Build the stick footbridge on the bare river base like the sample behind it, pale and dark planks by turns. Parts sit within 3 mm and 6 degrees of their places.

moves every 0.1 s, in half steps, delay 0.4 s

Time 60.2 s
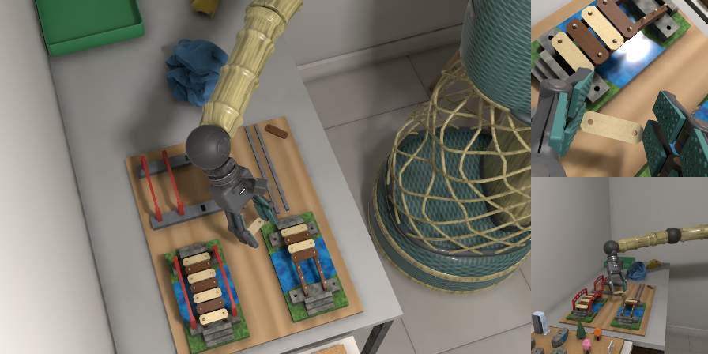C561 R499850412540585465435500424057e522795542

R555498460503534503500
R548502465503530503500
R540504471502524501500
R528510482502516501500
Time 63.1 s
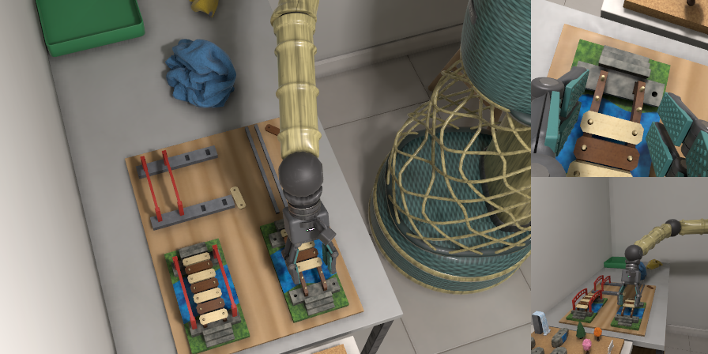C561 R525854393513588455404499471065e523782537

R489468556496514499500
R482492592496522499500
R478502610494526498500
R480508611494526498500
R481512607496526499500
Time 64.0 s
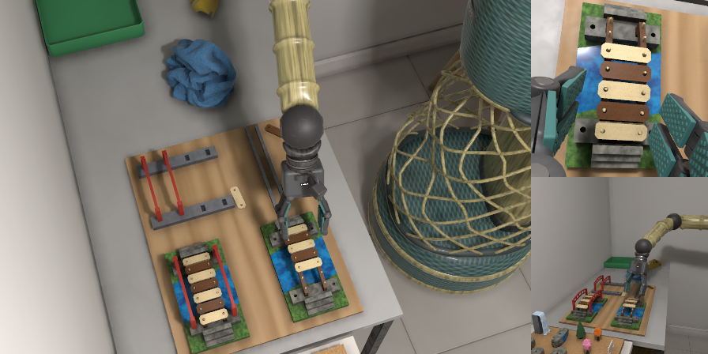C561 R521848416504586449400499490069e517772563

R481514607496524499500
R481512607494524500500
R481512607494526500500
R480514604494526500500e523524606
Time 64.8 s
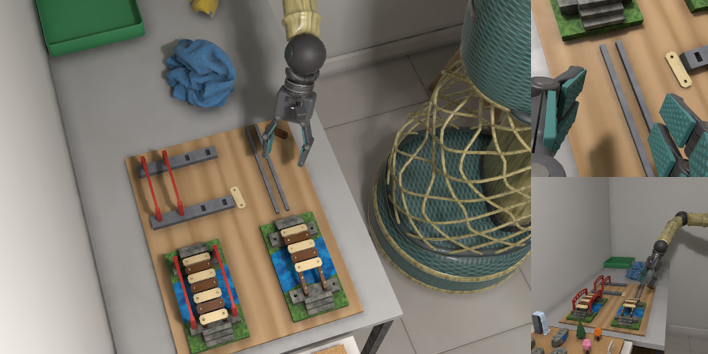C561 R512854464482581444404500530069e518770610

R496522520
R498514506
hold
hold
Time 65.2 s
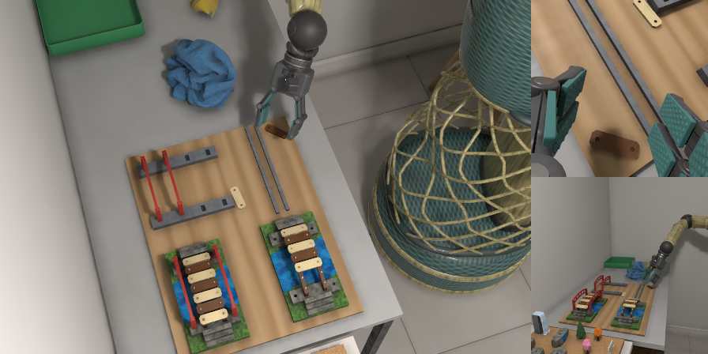C561 R508857483473579444410501544069e524777629

R500498500
R500502500
R498516499
R498530499
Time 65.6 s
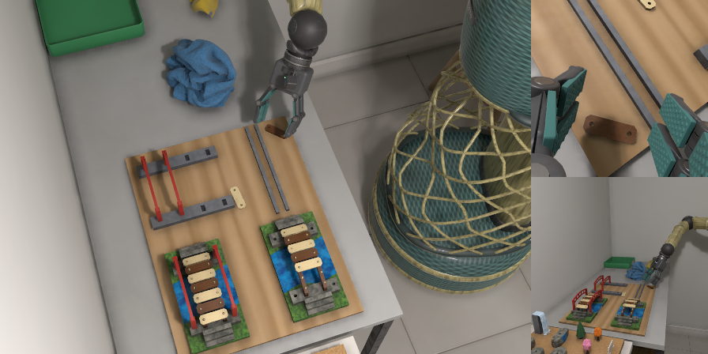C561 R507860485471578445411500546069e525779632

R498532499
R498524499
R500512500500502500500
hold
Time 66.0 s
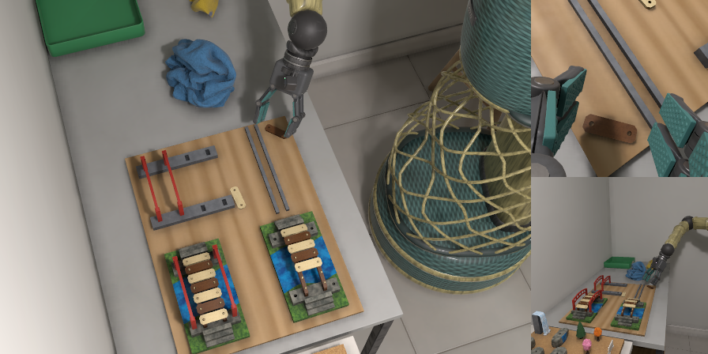C561 R507861486471579445411500546069e525780631

hold
R500500500500500500478
hold
hold
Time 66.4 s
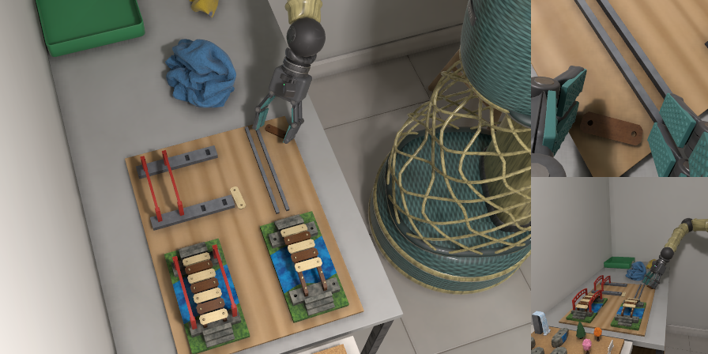C561 R507867485471579445411500546069e525784631

hold
hold
hold
R501476496500498500500
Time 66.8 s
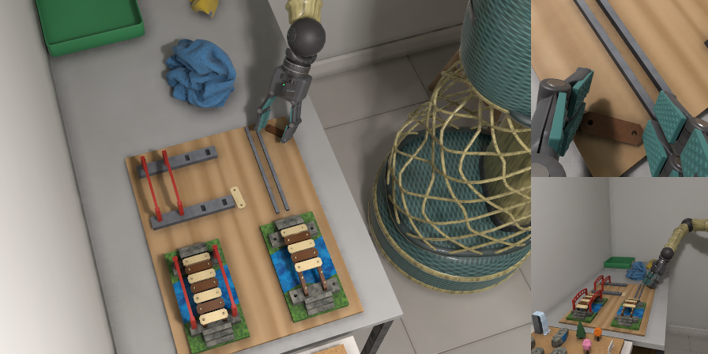C561 R507867486471579445412500547057e525784631

R503454484500496500500
R511454449504488498500
R518466413507480498500e470456417
R520476396507478498500e470466396
R521480395505478497500e474468397
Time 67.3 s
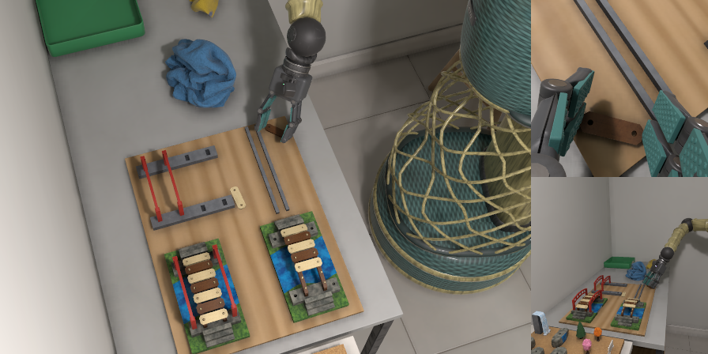C561 R507865485471578445412500547057e525782631

R524482397504476498500e480472397
R521478397506476500500e485472393
R522486396506476500500e489486392
R521482395506476500500e493496397
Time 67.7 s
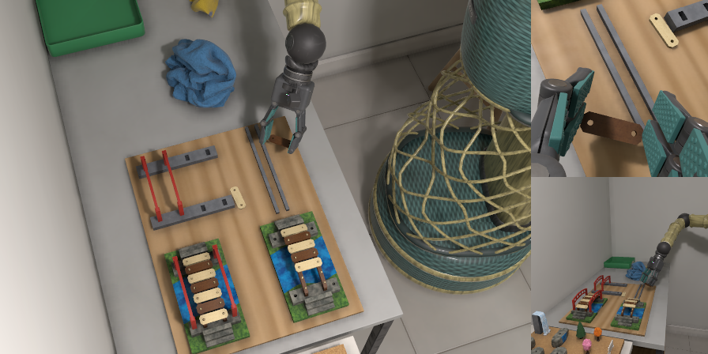C561 R510857472478581445407500537057e519773615

R520482396506476500500
R521484397506478500500
R522484396506478500500
R522484396507476501500
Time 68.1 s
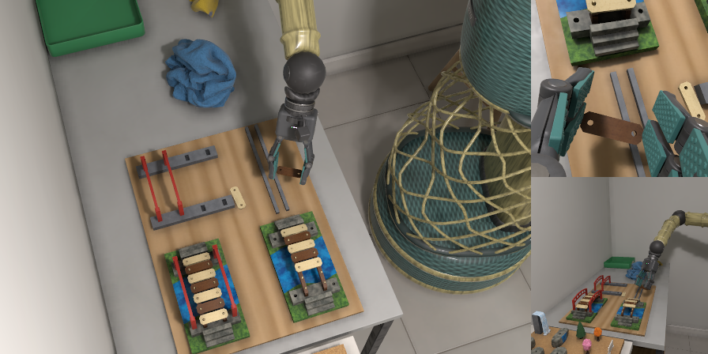C561 R514854449489583446402500520057e516768591

R520484396506476502500
R521486397504478501500
R521488400504478501500
R520492405503478503500
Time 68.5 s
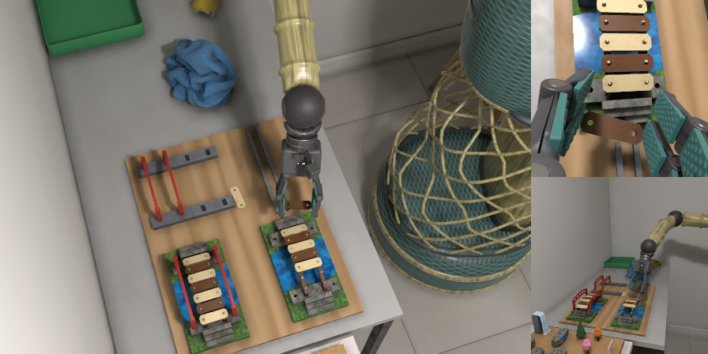C561 R519850426499586449400500502057e516769568

R516504419503482503500
R512514437503486503500
R507520464
R504524485
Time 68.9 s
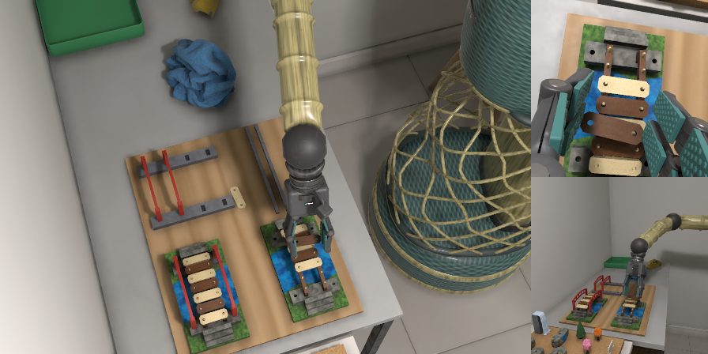C561 R524847403508589454401501484057e521773545

R500516497499500502500
hold
hold
hold
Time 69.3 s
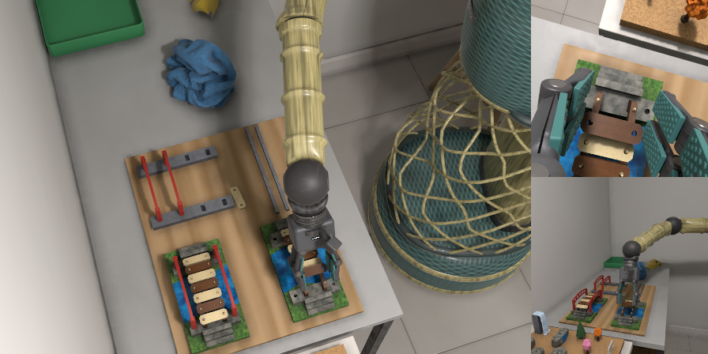C561 R527849387513590459404501471057e526778529

R500500503
R500504503502498501500
hold
R500504500
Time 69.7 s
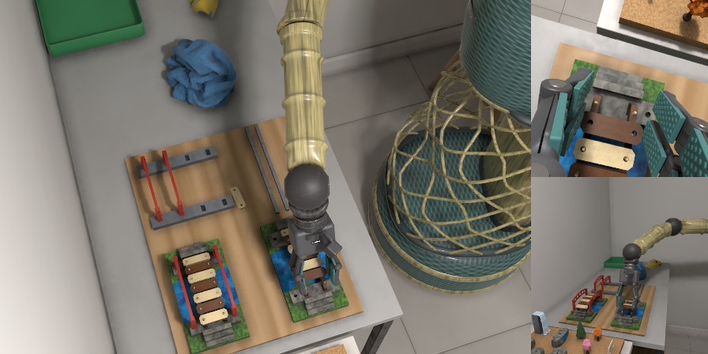C561 R527851386513590458404500471057e527780528

R499506502
R499508502
R500510503
R500510503
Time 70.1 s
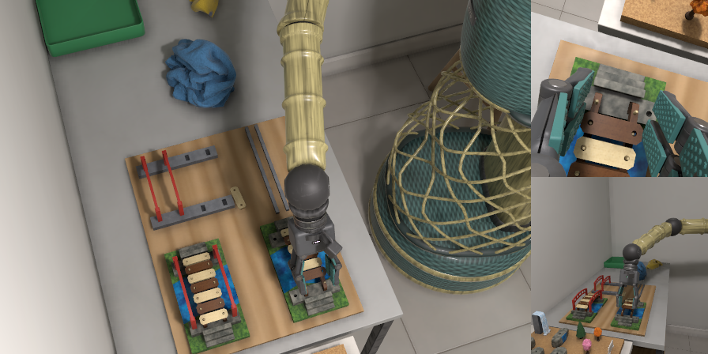C561 R527852386512590459405499470057e527780528

hold
R500502500
hold
hold
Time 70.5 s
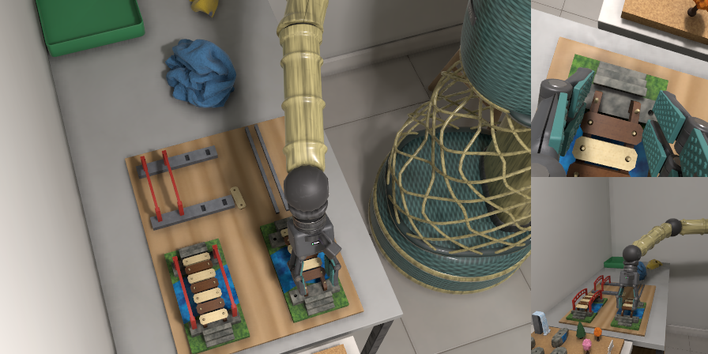C561 R527854387512590459405499470057e527781528

R500502500500500500510
R500502500500500500508
hold
hold
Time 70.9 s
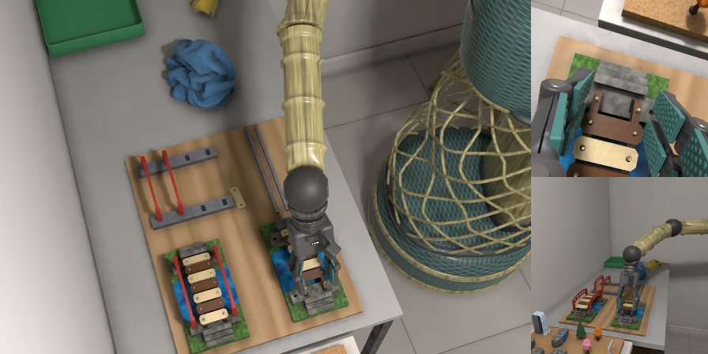C561 R527854387513590459405500470057e527781528

hold
hold
R497478503500504500500
R492460509498508499504
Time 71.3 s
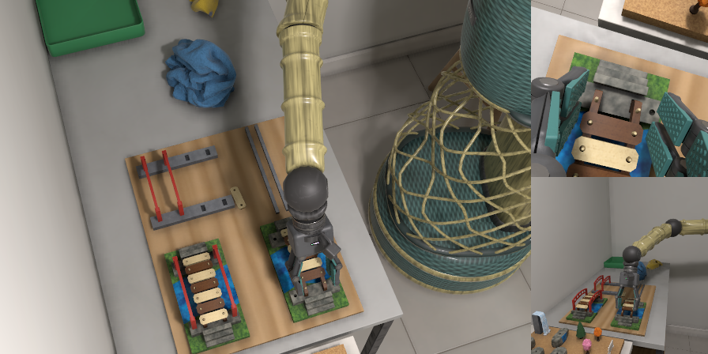C561 R527855387513590459405500470065e527781528

R482466524496518499500
R472484539493528499500
R464494546491534498500
R464500546491536498500
R465502544492536501500
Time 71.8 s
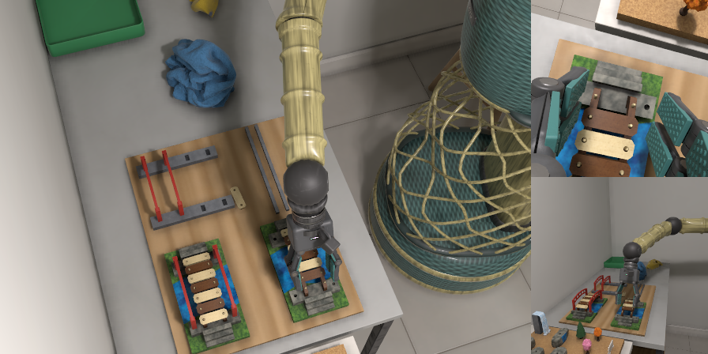C561 R526849388511590458403500474068e526778530

R466504547492534501500
R466502547492534501500
R464504546492536501500
R465504544493536502500
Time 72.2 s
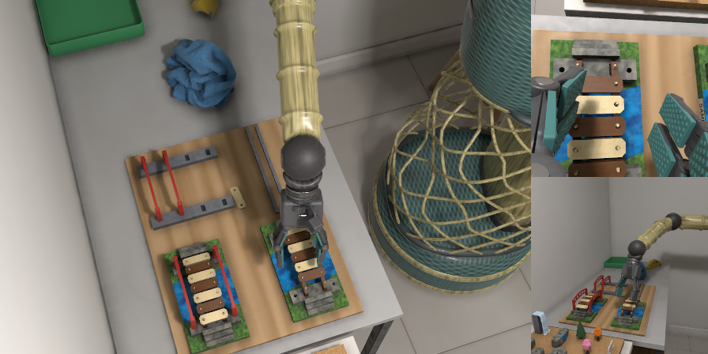C561 R519848397501587451400500497069e522772542

R464506546493536502500
R464504546492536504500
R464504546492534504500
R466506547493534505500e493510533
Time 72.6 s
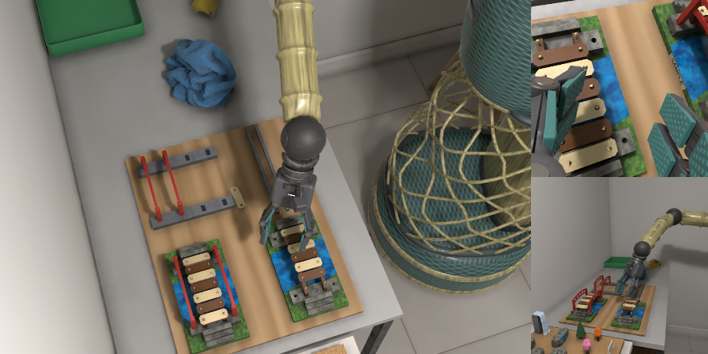C561 R510849408485583447404500527069e520765552

R464506546493536505500
R465506544493536505500
R464506546495536506500
R467506545495536506500
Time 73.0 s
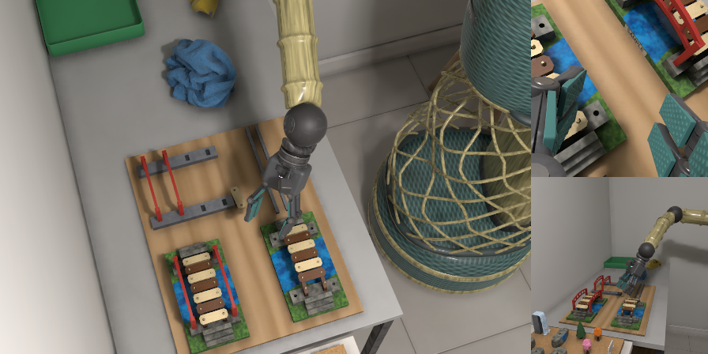C561 R502850418469579448414500551069e518761559

R466508547495536506500
R466512547495534506500
R467516543496532507500
R472520536496530507500
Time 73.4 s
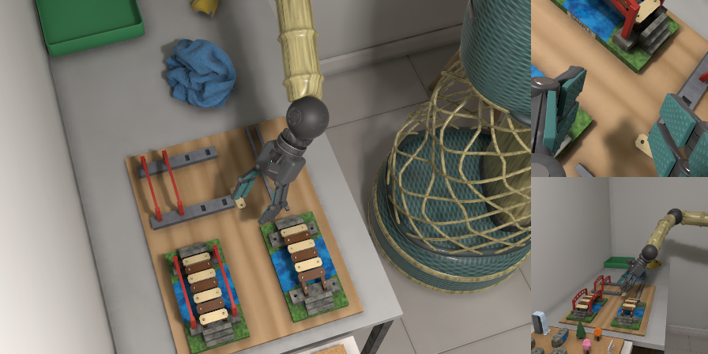C561 R496851427454576454429500570069e517765566

R478524529498524506500
R487526518500514503500
R494524508500506503500
R499514502
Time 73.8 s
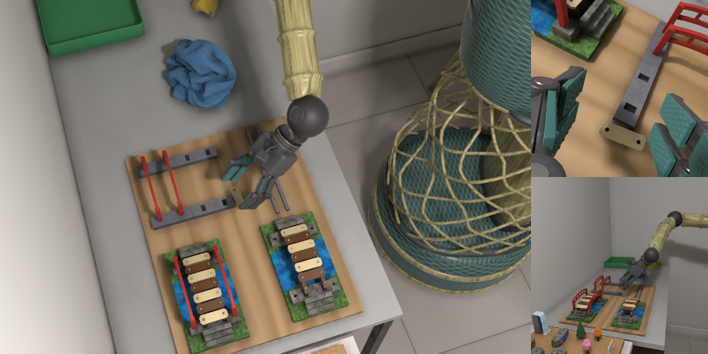C561 R487854438439571466451500587069e516769569

hold
hold
hold
R500518500
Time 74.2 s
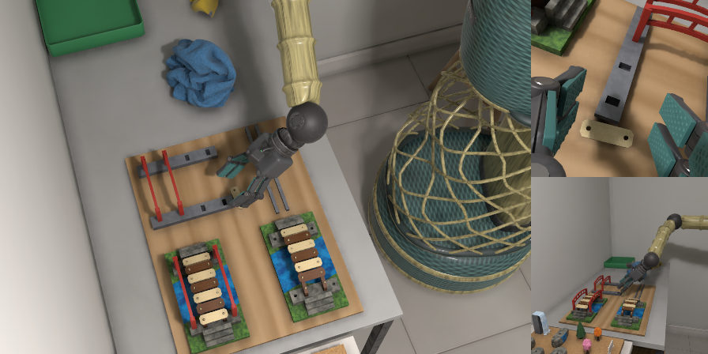C561 R485860442434569471460500592069e516774569

R498532499
R500532497500502500500
R501522498
R502512501500500500500
hold
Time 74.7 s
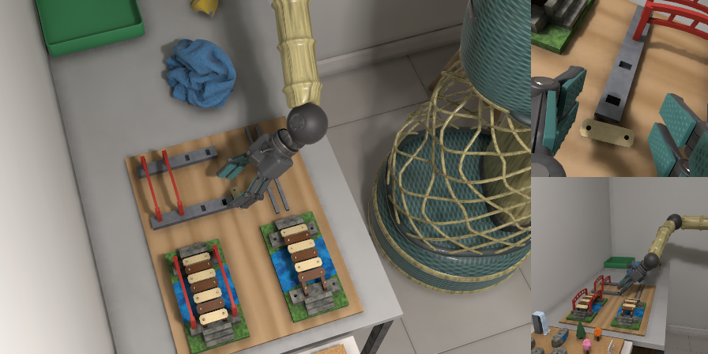C561 R485861442434569471460500592069e516775569

hold
hold
R501500498500500500478
hold
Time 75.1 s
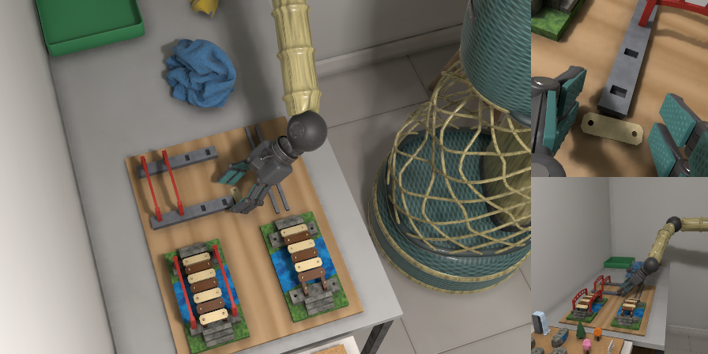C561 R485866441434569472461500592069e516779568

hold
hold
R498500499
hold
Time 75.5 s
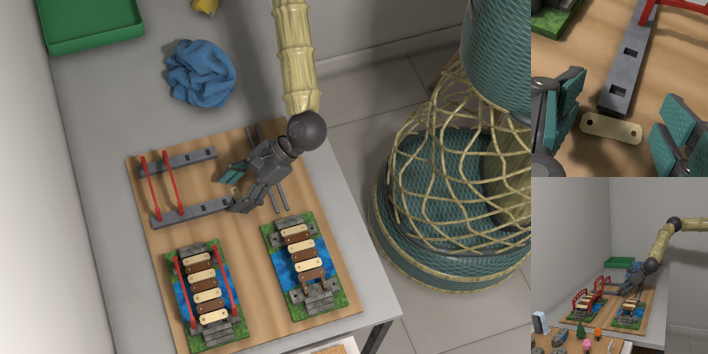C561 R485867442434569471460500592069e516779568

R500500500
hold
hold
R500472500
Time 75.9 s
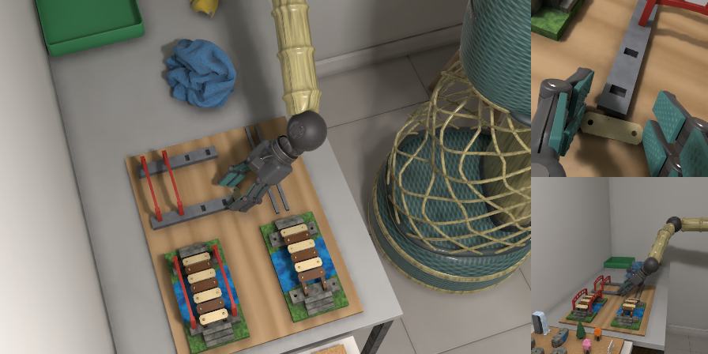C561 R485867441434569471460500592057e516779568

R503446497500498500500
R511430483503488497500
R526432467502478494500
R533452455504470493500
R537474447505464494500
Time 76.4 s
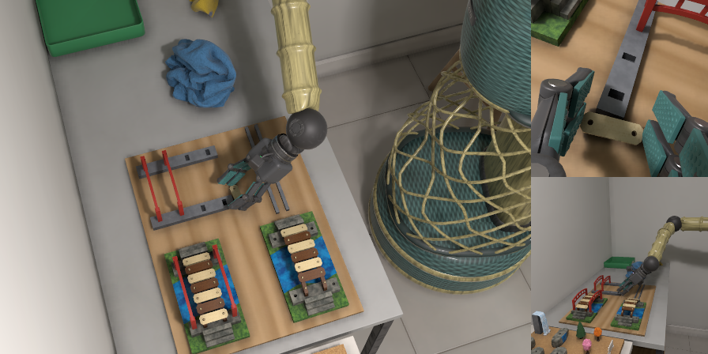C561 R484863441434569471460500592057e516777568

R536486444505462494500
R538490446504462493500
R540492447505462494500
R540494447505462494500
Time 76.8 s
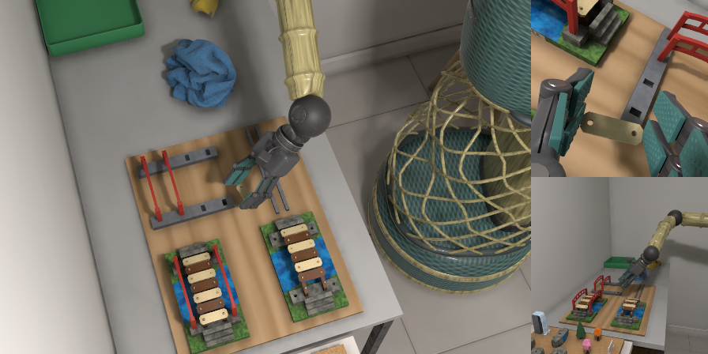C561 R490851434443573462444500583057e516767568

R540498447505464494500
R540498447507464495500
R540496447507462495500
R538494446507462495500
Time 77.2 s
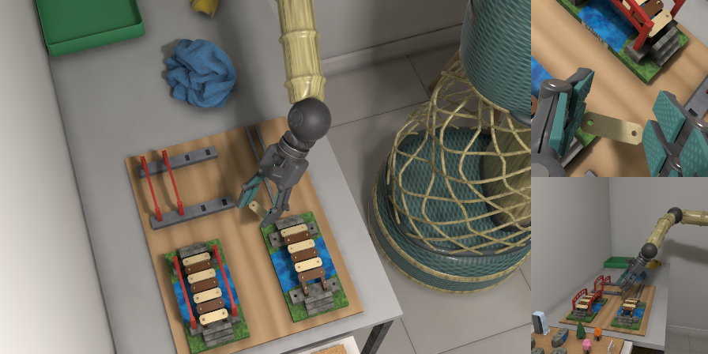C561 R498849423457576452425499566057e518763563

R540496447508462496500
R540496447508462499500
R540494447507462498500
R538496449507464498500
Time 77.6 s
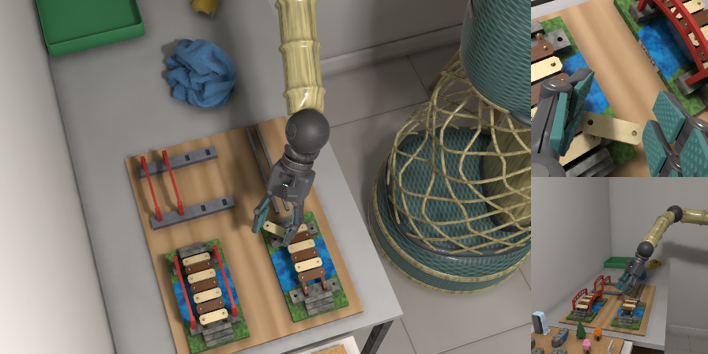C561 R507848410476581446408500540057e520760555

R537498450507464501500
R540500450507464501500
R537502450507466501500
R534506453507468501500
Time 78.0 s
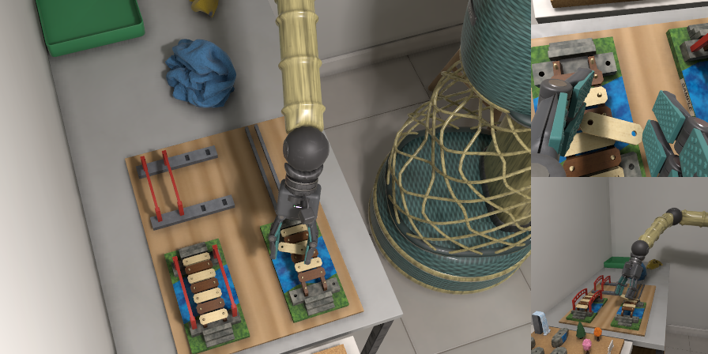C561 R516847398493584447401500512057e521764545

R529512459506472502500
R526518467504476501500
R517524480502484501500
R508526491
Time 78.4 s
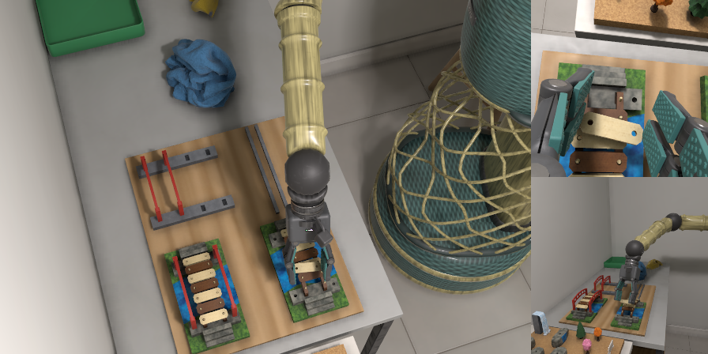C561 R524847387507587452401500486057e524773534

R503514497500498500500
R500504500
hold
hold
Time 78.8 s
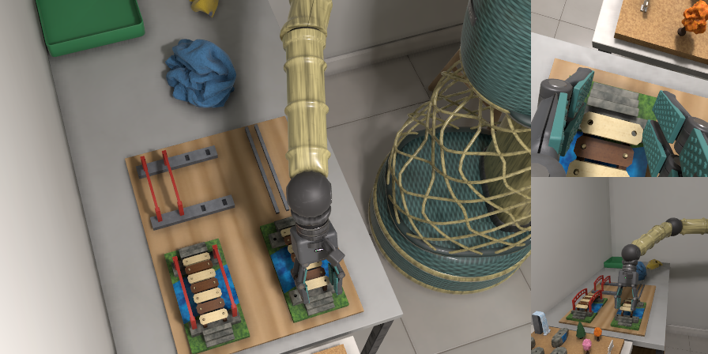C561 R529851381513589456404500471057e528779525

R500502503502500501500
R500504503
R502504501502500501500
R500504500
R499504502
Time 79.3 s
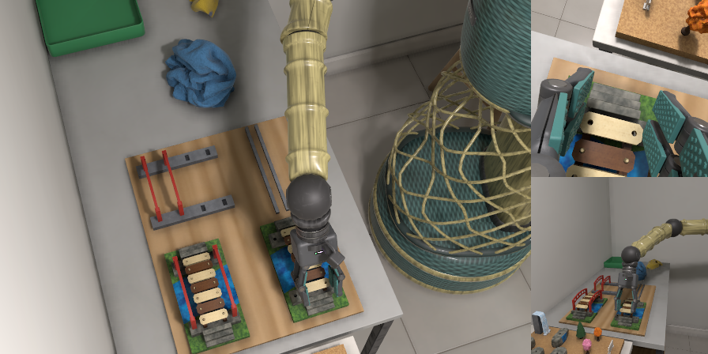C561 R529853381514589456405500470057e529781524

R500506503
R499508504
R499510504
hold
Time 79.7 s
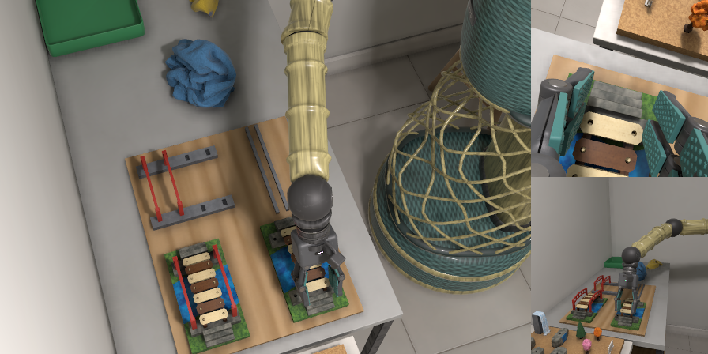C561 R529854381513589457405499470057e529781524

hold
hold
R500504500500500500510
R500504500500500500508
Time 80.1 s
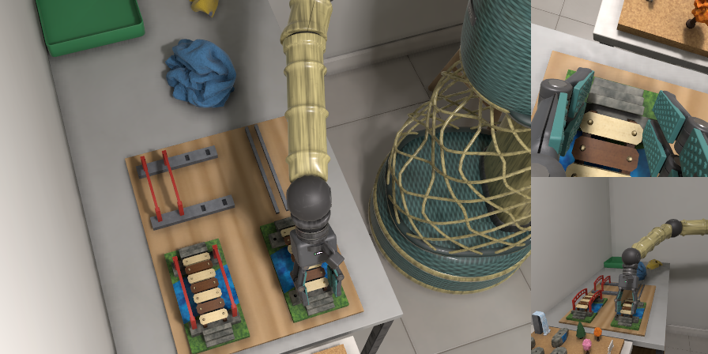C561 R528856382513589457405499470057e529782524

hold
R501498498
hold
hold
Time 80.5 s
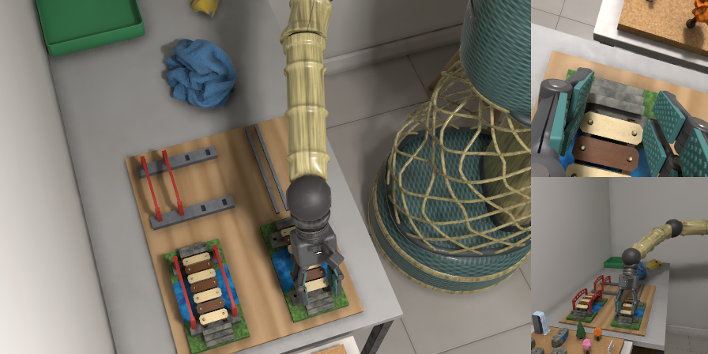C561 R528856382513589457405499470057e528782524

hold
R496478505
R487456512500500500461
R459456533
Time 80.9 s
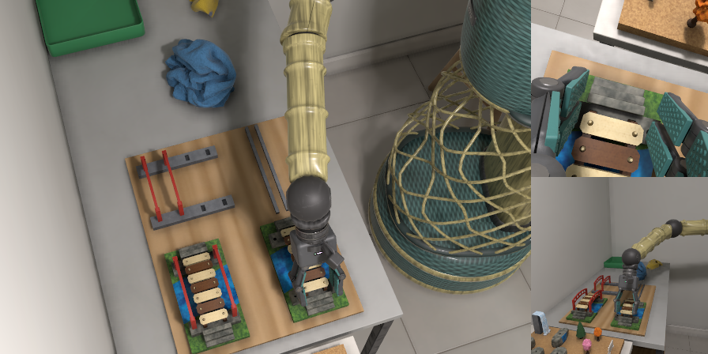C561 R529856382513589457405499470065e529782524

R434472554497498500500
R419482565496498499500
R418488569497500497500
R419488568497500497500
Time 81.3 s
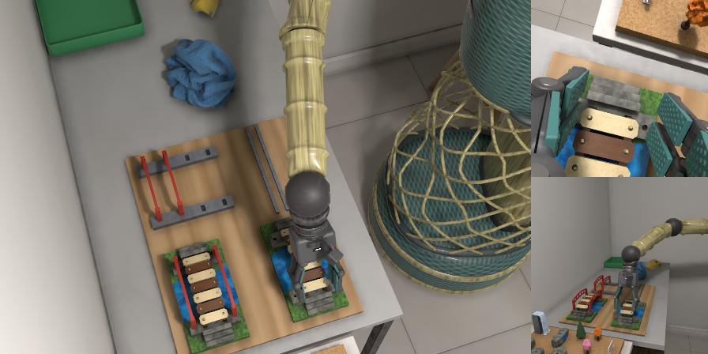C561 R527851383513589457404499470063e528779526

R419490565
R418492567498500499500
R418492567497500500500
R419490565496500499500
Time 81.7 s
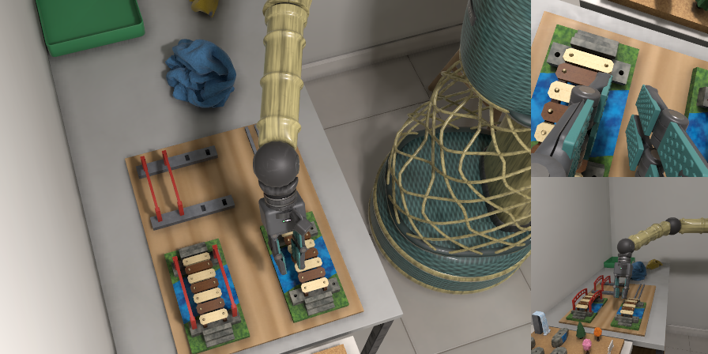C561 R511847396514588455405499470026e522779539

R419488565
R419490565498498499500
R419492565497498500500
R420492566496500499500
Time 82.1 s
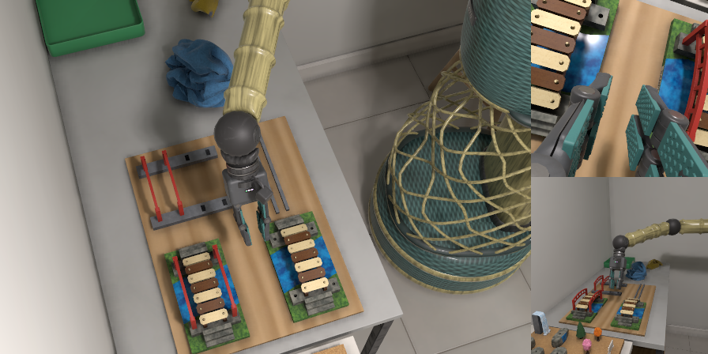C561 R493845411514587453405499470026e519782552

R419492568
R420492563498500499500
R424494559498500499500
R435498552
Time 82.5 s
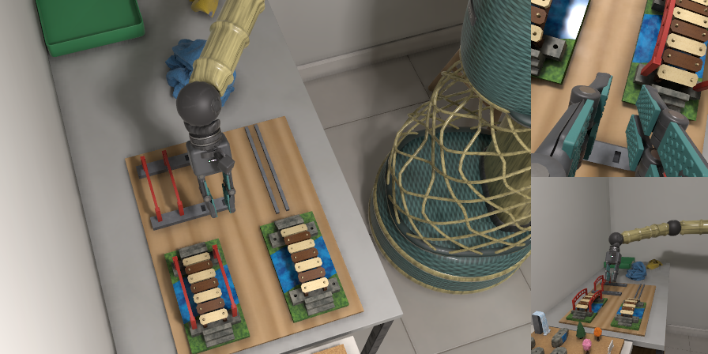C561 R475842425516586451405499469026e517784562

R448504543497500500500
R467512527
R484516513
R495510503
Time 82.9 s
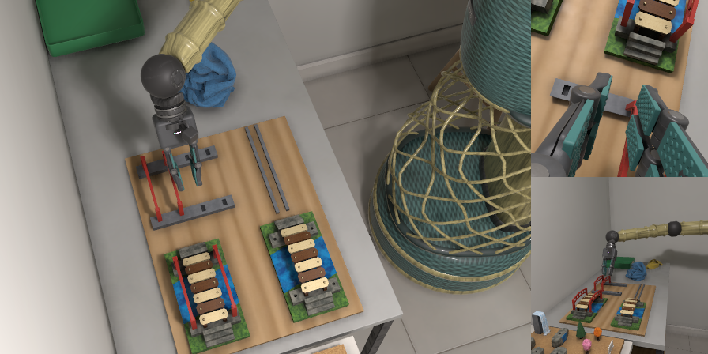C561 R460841438517585450405500469026e516787568

hold
hold
hold
R501516498
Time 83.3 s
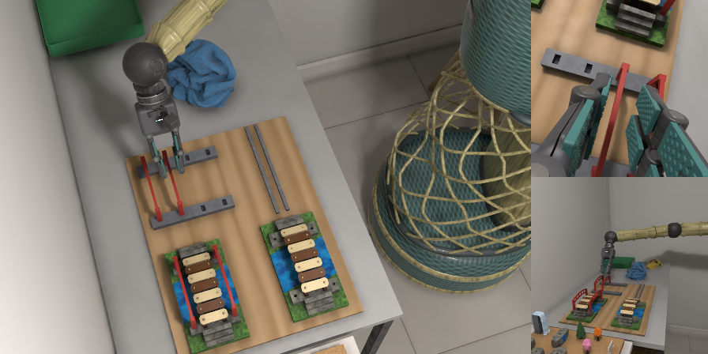C561 R450843446517584448405500469026e516789569

R501532498
R501538498
R500536500
R501528498
